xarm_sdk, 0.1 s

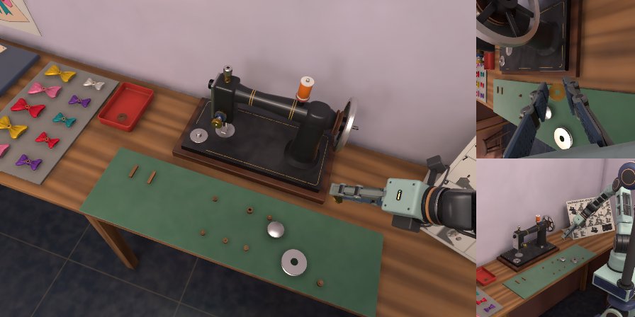R 537 -127 122, 31 61 -73, 26 -79 -55, 29. Base. Camera 143 31 750, 53 12 -84, 30 -95 6
arm.set_servo_cartesian([537.5, -126.5, 122.3, -142.9, -24.0, 1.3])
arm.set_gripper_position(176)
base.move(0.0, 0.0, 0.0)

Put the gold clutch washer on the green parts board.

arm.set_servo_cartesian([529.7, -109.1, 109.3, -151.1, -27.9, 9.9])
arm.set_gripper_position(1)
